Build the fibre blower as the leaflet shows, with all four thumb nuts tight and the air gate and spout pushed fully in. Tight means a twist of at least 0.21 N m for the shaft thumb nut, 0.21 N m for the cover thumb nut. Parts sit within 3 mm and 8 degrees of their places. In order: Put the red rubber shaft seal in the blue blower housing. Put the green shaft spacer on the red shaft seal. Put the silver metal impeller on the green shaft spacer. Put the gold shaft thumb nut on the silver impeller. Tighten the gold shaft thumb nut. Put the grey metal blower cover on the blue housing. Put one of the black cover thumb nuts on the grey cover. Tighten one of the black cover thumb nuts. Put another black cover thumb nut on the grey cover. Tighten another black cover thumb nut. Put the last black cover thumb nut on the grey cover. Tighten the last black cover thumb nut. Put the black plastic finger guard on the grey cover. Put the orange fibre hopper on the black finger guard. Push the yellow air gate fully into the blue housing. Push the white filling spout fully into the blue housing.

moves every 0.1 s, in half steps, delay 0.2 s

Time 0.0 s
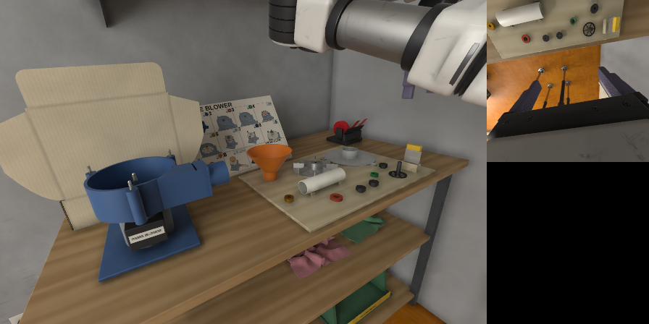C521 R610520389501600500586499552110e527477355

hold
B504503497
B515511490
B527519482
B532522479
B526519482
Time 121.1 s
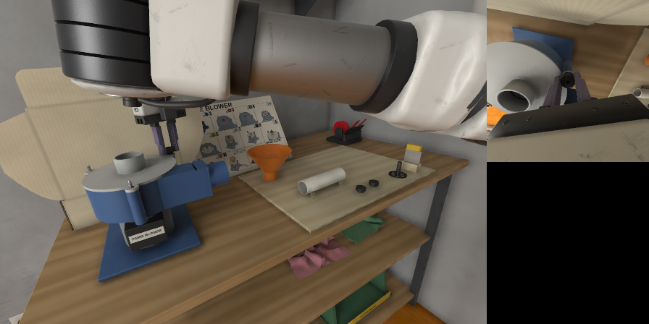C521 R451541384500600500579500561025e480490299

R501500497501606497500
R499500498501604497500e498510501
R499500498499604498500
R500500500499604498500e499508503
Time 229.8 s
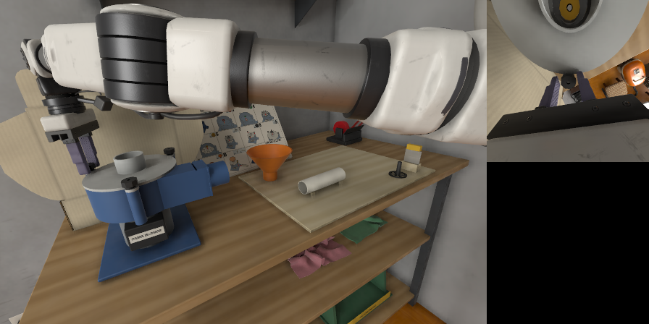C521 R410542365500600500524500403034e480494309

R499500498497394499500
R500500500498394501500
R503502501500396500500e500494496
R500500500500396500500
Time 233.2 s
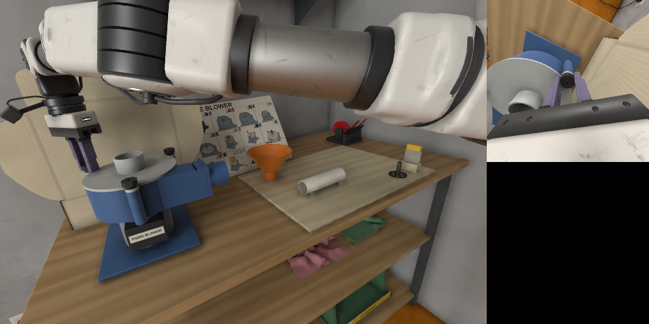C521 R410542365500600500416500554025e481491309

R502500499500602500500
R500500500502602499500e499502503
R500500500501602497500
R501500502502602499500
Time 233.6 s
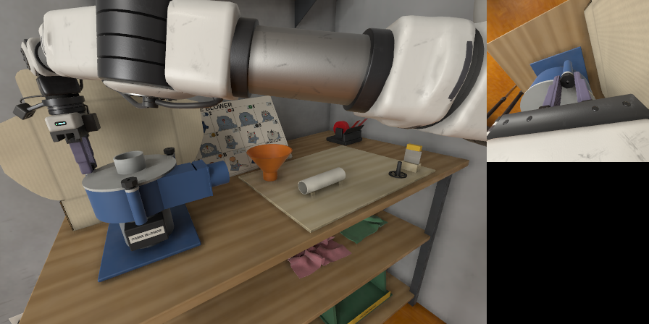C521 R410542365499600500476500597025e480492309

R501500502502602499500e501500497
R501500502502600499500
R501500502502600499500
R501500502502602499500
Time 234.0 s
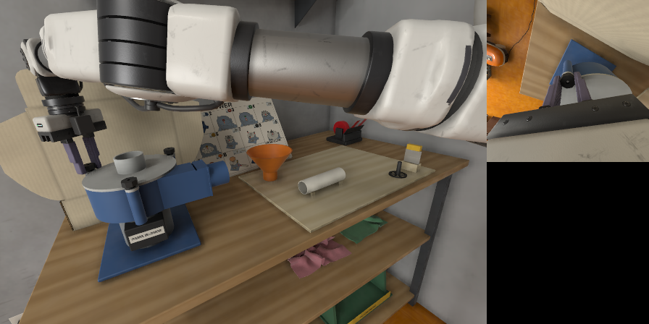C521 R410542365500600500550500587025e481492309

R501500502502602499500e498502501
R501500502502602499500
R501500502501602497500
R501500502501602497500e502502504
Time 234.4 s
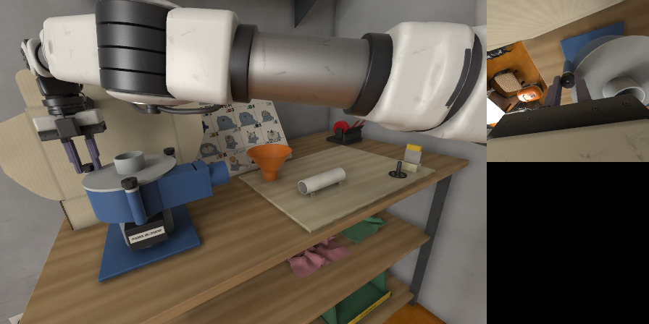C521 R410542365499600500598501519025e480493309

R503500501501602497500
R503500501501600497500
R503500501501602497500
R503500501501604497500e501500502
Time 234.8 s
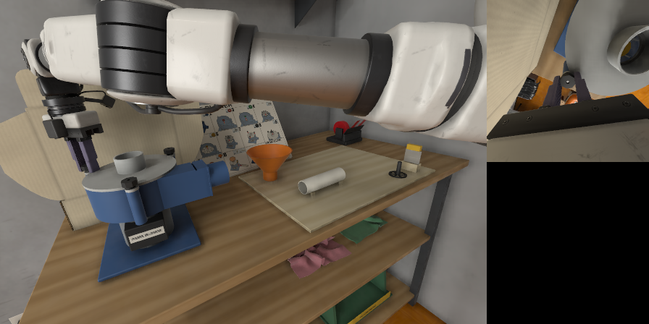C521 R410542365499600499589501455025e480493309

R503500501501580497500
R503500501502540499500
R503500501500514500500
hold
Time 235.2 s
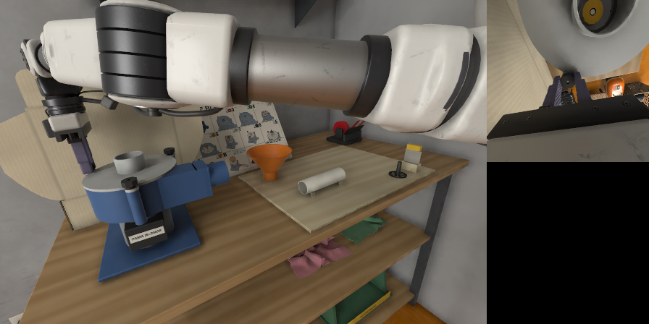C521 R410542365500600500541500409025e480494309

hold
R503500501499504498514
hold
hold
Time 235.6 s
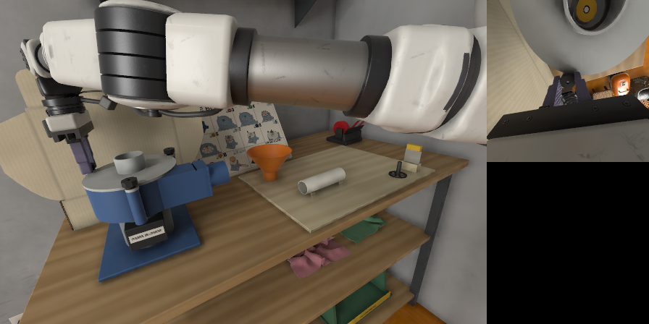C521 R410542365500600500537500407025e480494309

hold
hold
hold
hold
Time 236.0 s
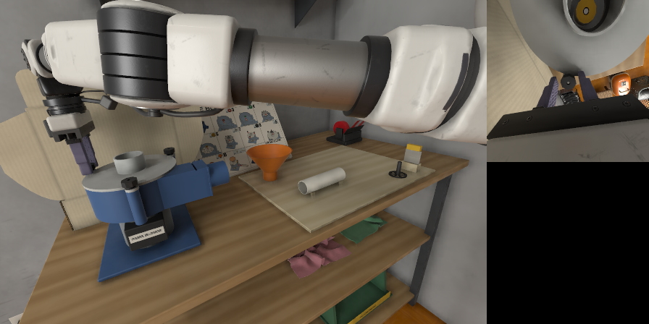C521 R410542365500600500536500407039e480494309

hold
R500486500
R500470500500498500493
R507444501500492500500
R520428503500486500500
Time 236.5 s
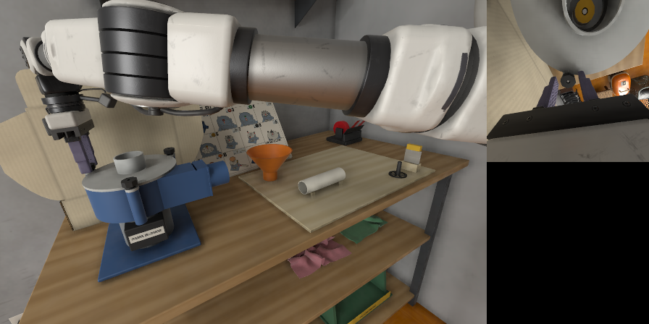C521 R410540365500600500535500407039e480493310

R549432511500476500500e507454467
R577450518500468500500
R597476521500466500500
R603498525500468500500
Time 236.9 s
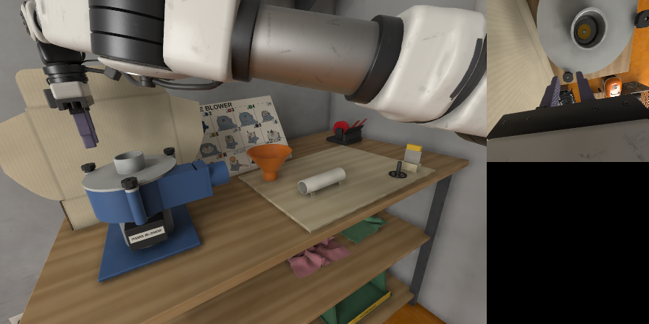C521 R417527367500600500548500412032e482486307

R605512524499470498500e504486452
R605520524499470498500e506486463
R605524524501470497500e505492470
R604524527501472497500e504494482
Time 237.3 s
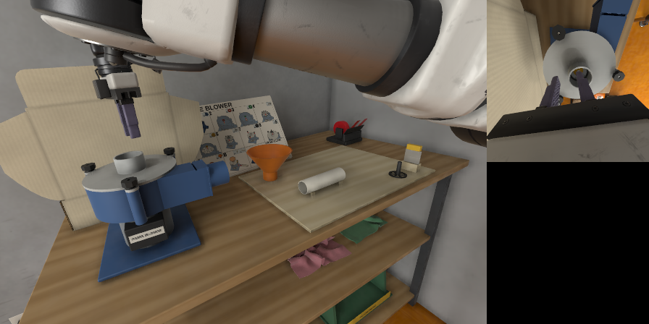C521 R439527372499600500567500426032e482481295

R603524525499472498500e503492489
R603524525500472500500e503492496
R603524525500472500500e502494504
R603526525501472497500e494516510
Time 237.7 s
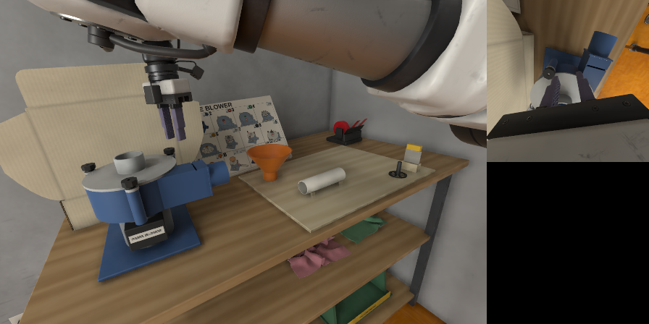C521 R462532377499600499582500442032e483479290

R603526525501472497500e492520515
R602524526500472500500e497506524
R602522526500472500500e502492533
R603524525499472498500
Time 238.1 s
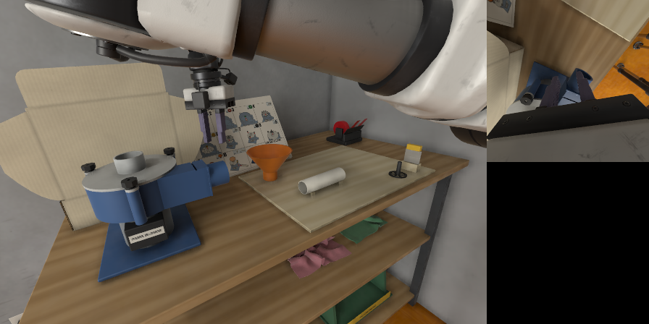C521 R484537383500600500592500461032e483481292

R602524523499472498500e494518544
R601524524500472500500e494522548
R602524526502472499500e502508555
R603524525500472500500e508492559
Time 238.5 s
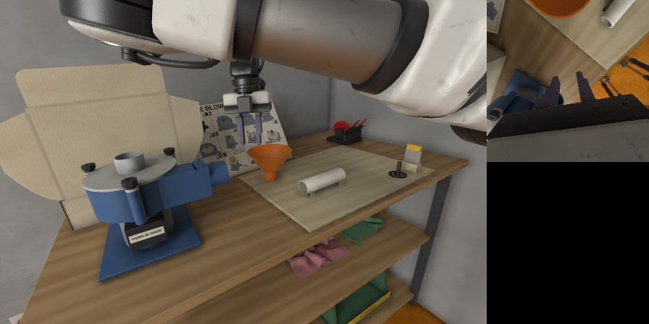C521 R507542388500600499598500481032e483481300

R602524523500472500500e515488567
R601524524500470500500e517490570
R601524524502470499500e519500576
R602522526502472499500e515528580
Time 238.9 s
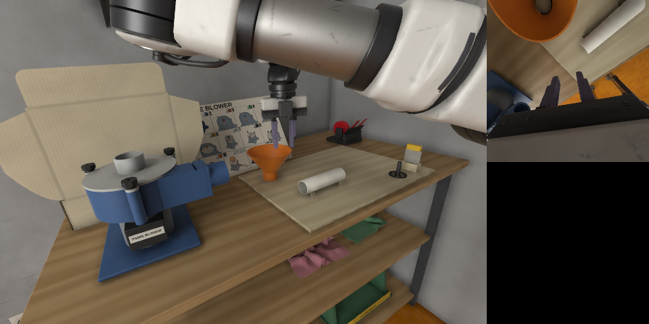C521 R529548393499600500600501502032e484480313

R602524526500472500500
R602524526500472500500
R601524524500472500500
R601524524502472499500e551500584
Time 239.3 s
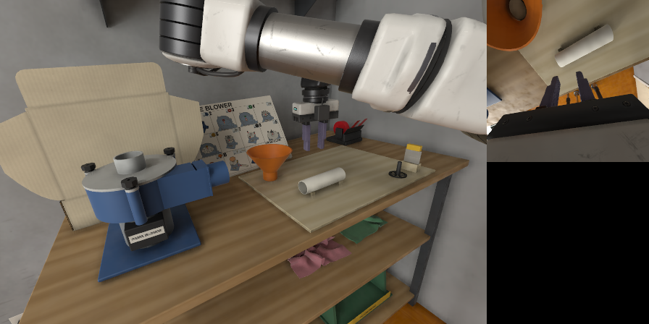C521 R551553399499600500597501524032e489483331

R602524526502472499500e557500583
R603522525500472500500e561504581
R602522523499472498500e566510578
R601524524502472499500e569508572
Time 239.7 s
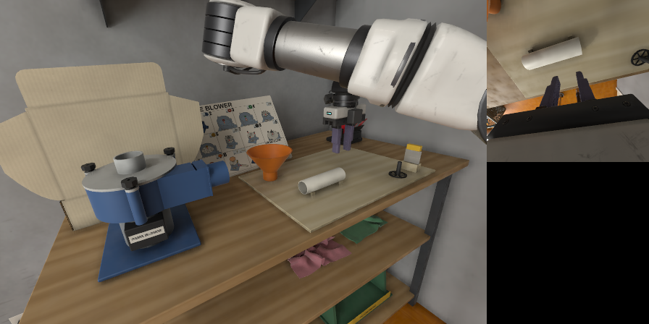C521 R573558404499600500590501543032e500484350

R602524526502472499500e577510570
R602524526502472499500e582514566
R602524526502472499500e583518560
R601522524500472500500e587516554
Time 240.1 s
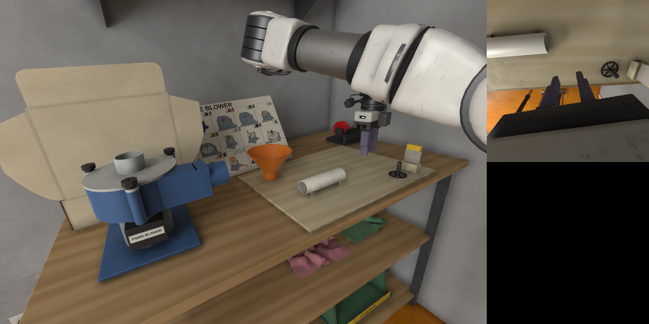C521 R596563410500600500579500562032e515485366

R595520522500474500500e585516546
R584520519502478499500e575516535
R562514515502484499500
R537508510502490499500
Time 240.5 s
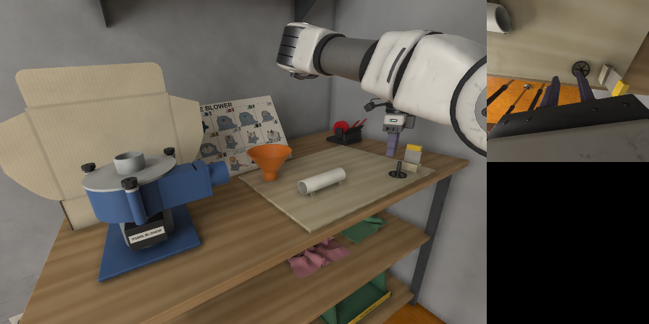C521 R617568415500600499565501576032e534489378

R516504505
R505502502500498500500
hold
hold
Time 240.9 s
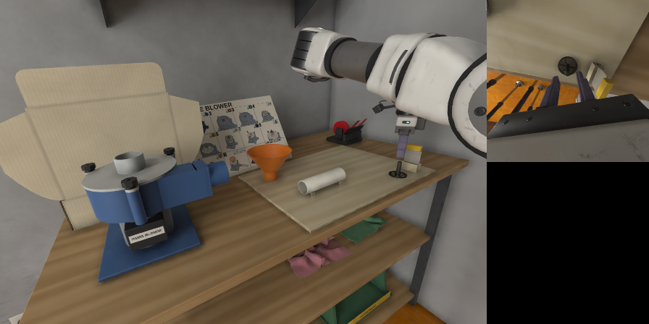C521 R624570417500600500560500580032e543491382

R498508496
R498520496
R499536498
R500544500
